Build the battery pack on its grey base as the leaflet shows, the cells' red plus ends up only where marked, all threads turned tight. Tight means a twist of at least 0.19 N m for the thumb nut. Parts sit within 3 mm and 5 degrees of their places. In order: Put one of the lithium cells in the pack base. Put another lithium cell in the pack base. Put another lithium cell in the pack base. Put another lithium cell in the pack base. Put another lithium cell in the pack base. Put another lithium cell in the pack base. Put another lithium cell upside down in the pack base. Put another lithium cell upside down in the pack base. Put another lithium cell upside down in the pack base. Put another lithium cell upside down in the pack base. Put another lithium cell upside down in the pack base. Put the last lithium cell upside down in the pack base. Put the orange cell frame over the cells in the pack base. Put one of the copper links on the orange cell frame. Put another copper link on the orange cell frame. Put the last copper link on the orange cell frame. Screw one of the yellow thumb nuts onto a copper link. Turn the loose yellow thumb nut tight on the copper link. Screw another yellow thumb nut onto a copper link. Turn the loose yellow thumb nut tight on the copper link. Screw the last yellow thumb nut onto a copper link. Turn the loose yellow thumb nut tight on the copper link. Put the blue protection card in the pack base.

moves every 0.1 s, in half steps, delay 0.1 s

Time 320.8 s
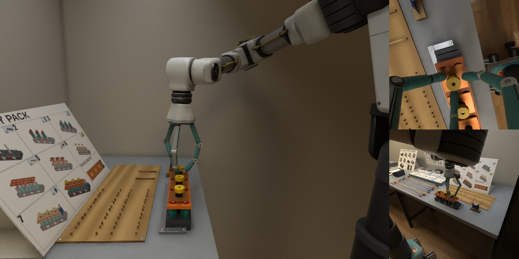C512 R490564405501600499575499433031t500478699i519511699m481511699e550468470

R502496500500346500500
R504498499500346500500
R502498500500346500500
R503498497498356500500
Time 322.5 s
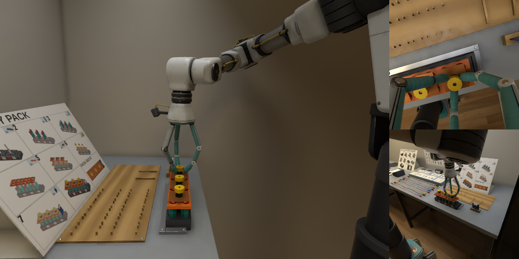C512 R490564405501600500570500572022t500483699i516509699m485509699e549467470

R501498498500644500500t500508497i487494495m511493496
R502496500502650500500t500508497i485494495m511492496
R504496499502652500500
R503496497502654500500t500509497m512493495
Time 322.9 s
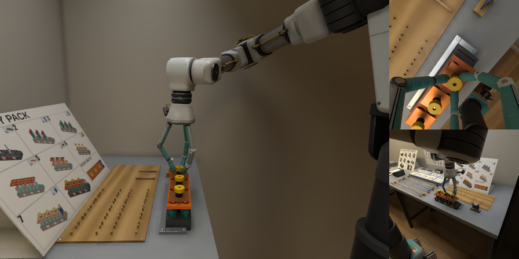C512 R490564405501600499598500518020t500484698i516508699m487508698e549467470

R503498497502654500500
R503496497502654500500
R503496497500652500500
R503496497500652500500e507500502
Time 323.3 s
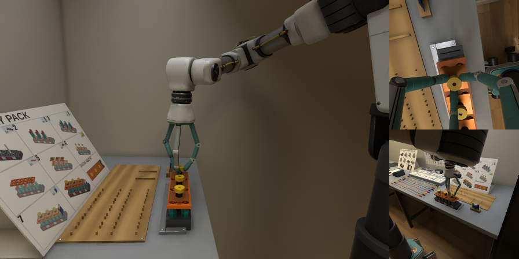C512 R490564405501600500580499440020t500484698i515508699m486507698e550469470

R503496497500652500500
R503496497502652500500t500510497i484494494m513493495
R503498497502654500500t500512496i482492493m515492494
R503496495502654500500t500514495i480491492m517491493
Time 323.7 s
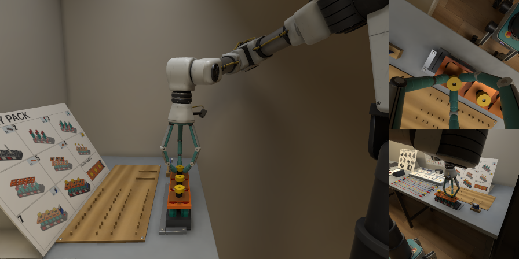C512 R490564405500600500500500400020t500483698i515507699m486507698e550470470

R503496495500654500500
R503496495500652500500i481491493m518491493e507502502
R503496495500652500500t500513496
R503496495500652500500
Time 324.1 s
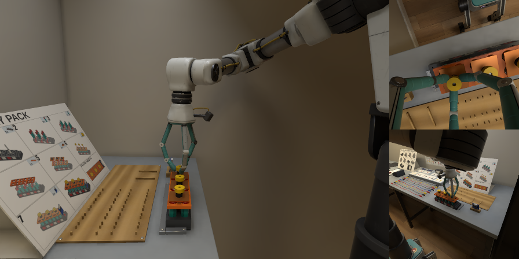C512 R490564405501600500426500433019t500484698i515507699m486507698e551471470

R500496494500654500500
R500496494500654500500e504502501
R500496494500652500500
R500496494500652500500
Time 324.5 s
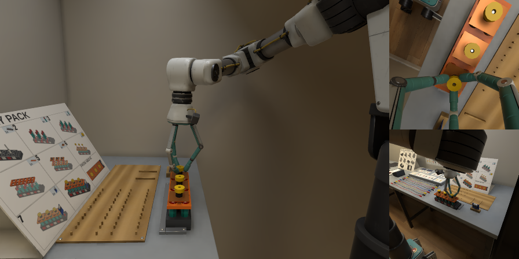C512 R490564405501600500400501499019t500484698i514508699m486507698e551472470

R500496494500652500500
R501496496500654500500
R501496496502654500500e504504501
R501496496502654500500
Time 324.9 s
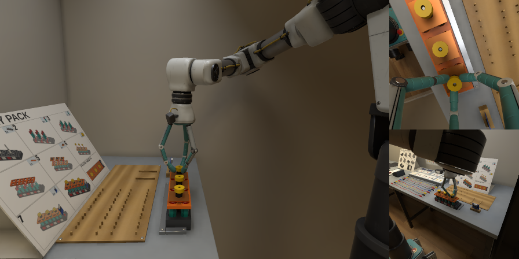C512 R490564405500600500431501573019t500485698i515508699m486508698e552473470

R501496496502644500500
R501496498500606500500
R501496498500562500500
Ri480489492
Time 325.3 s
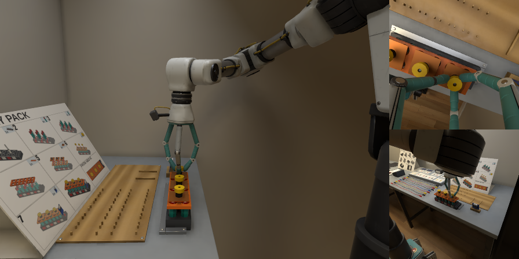C512 R490564405501600500512500599019t500485698i515508699m487508698e552475469

hold
hold
hold
R501496498500498502500t500506498i490495496m509495497
R501496498500488502500t500501500i500500501m500500501
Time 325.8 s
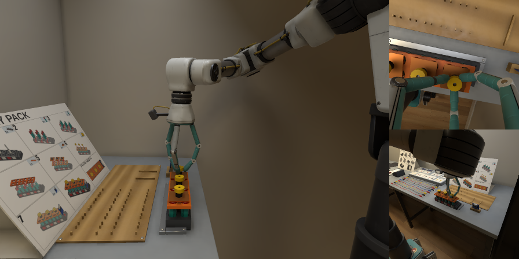C512 R490564405501600500524500597019t500485698i515508699m487508698e552475470

R501496498500450502500t500499500i501500500m499500500
R501498498500406500500t500498500i501500500m499501500
R501498498500372500500t500498500i502500499m499501499e499484504
R503498497500356500500
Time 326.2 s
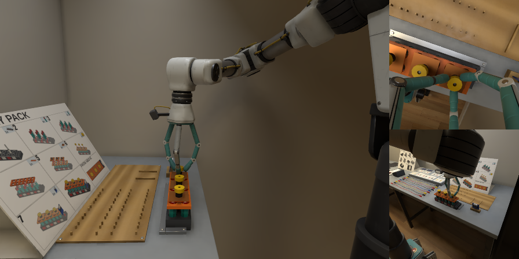C512 R490564405500600500511500599023t500483698i516509699m484508699e552474470

R503498497500350500500
R504498499500348500500
R502498500500348500500
R502498500500348500500
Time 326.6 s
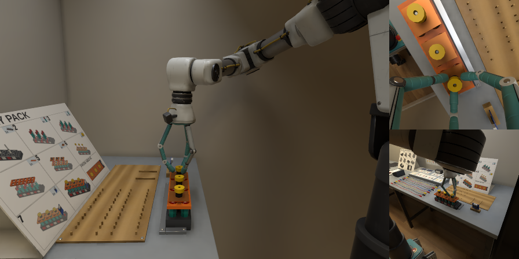C512 R490564405500600500431500573026t500482698i518509699m483510699e551473470

R501498498500346500500t500499500i501501500m499501500
R503498497500346500500t500498501
R503496497500346500500e499486502
R503496497500348500500i500501501m499500501
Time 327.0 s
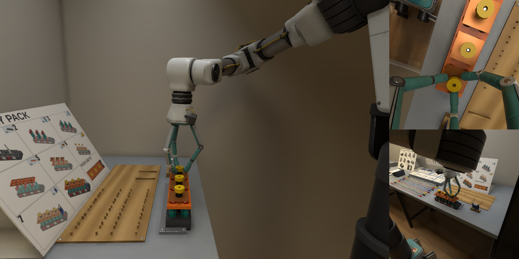C512 R490564405500600500400500498028t500481698i519510699m482510699e551472470

R501496498500348500500t500499500m499500501
R501498498500348500500t500498500
R502498500500346500500
R502498500500346500500
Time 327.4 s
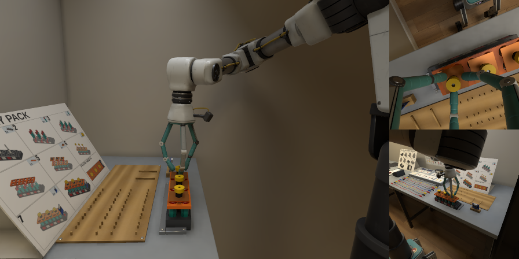C512 R490564405500600500434500425030t500479699i519511700m481511699e551471470

R502498500500346500500
R501498498500348500500m499500500e499488502
R503498497500348500500
R501498498500348500500
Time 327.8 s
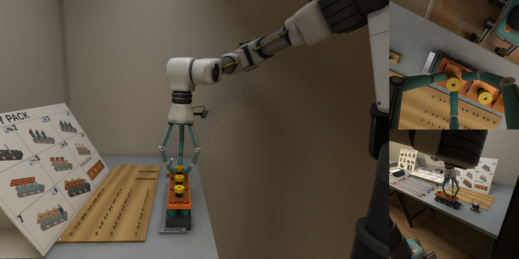C512 R490564405500600500511500401031t500478699i519511700m481511700e550470470

R503498497500346500500
R501496498500346500500
R501496498500346500500
R501498498498346500500
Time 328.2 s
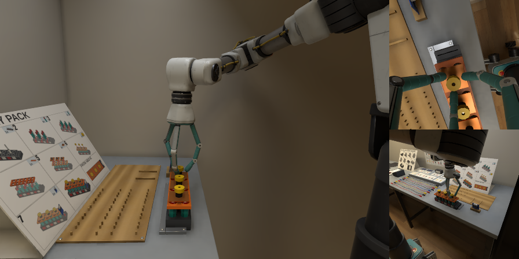C512 R490564405501600500581499441031t500478699i519511700m480511700e549469470

R502498500498348500500e500488502
R502498500498348500500
R502496500500348502500
R503498497500354502500
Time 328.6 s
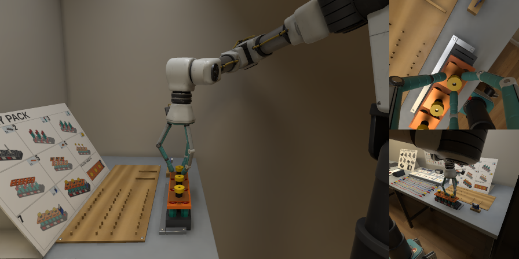C512 R490564405501600500598499519031t500478699i519511700m480511700e549467470

R503496497500392502500
R503498497500438500500
hold
hold
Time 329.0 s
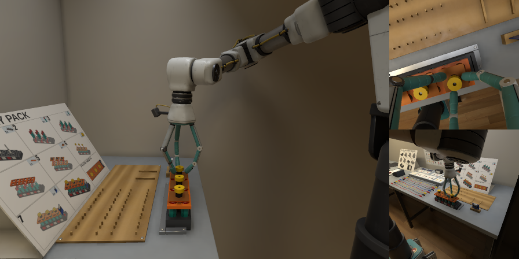C512 R490564405500600500567500575031t500478699i519511700m480511700e549467470

R501498498500498500500
hold
hold
R502496500500502500500t500504500i495497500m505498500
R502498500500504500500
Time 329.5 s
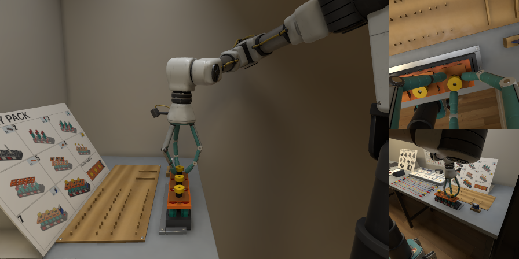C512 R490564405500600500564500577031t500478699i519511700m480511700e549467470

R502498500500506500500t500504500m505498500
R503498497500514500500t500499500i498499499m501499500
R503498497500550500500t500504499i492496497m506496498
R503498497500592500500t500508497i487493495m511493495
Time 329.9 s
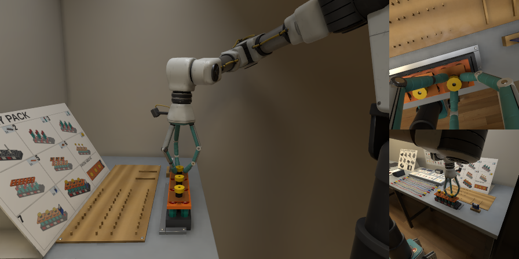C512 R490564405500600500568500574024t500481699i516509700m485509700e549467470

R503498497500628500500t500510497i485492495m513492495e505496503
R501496496502644500500i485493495m513492495
R501496496502650500500t500509497i484493494
R501496498502652500500t500510497m512491495
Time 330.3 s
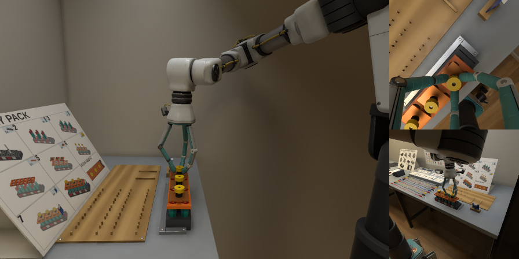C512 R490565405501600500598500518020t500483698i515507699m487509699e549467470

R501496498500652500500i483493494m512490495
R503496497500652500500m513490495
R503496497500652500500t500511497i483492494
R503496497502652500500m514490494
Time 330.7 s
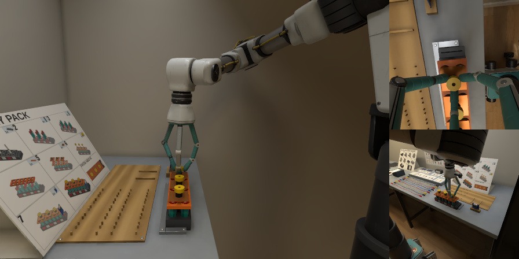C512 R490565405500600499580499440019t500483698i514508699m487508699e550468470

R503496497502654500500m515490494
R501496498502654500500t500512496
R503496497500654500500i483491493m516490493e507500502
R504496499500652500500t500513496
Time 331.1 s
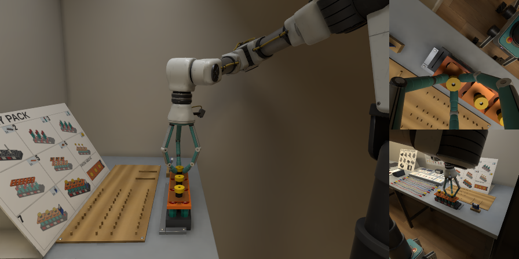C512 R490565405500600500509500400019t500483698i514507699m486508699e550470470

R504496499500652500500i482491493m517489493
R503496497500652500500i482490493
R503496497502652500500t500514495
R503496497502652500500i481490492m518489492e504504501
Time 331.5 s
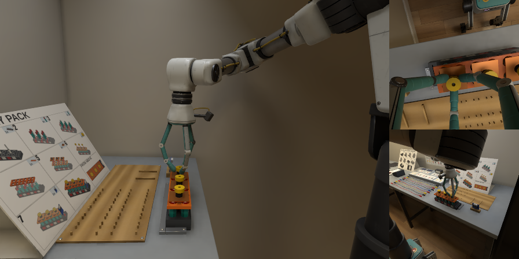C512 R490565405500600500433500425019t500483698i514507699m486508699e551471470

R503496497500652500500m518488492
R501496498500654500500
R503496497500654500500
R503496495500654500500e504502501
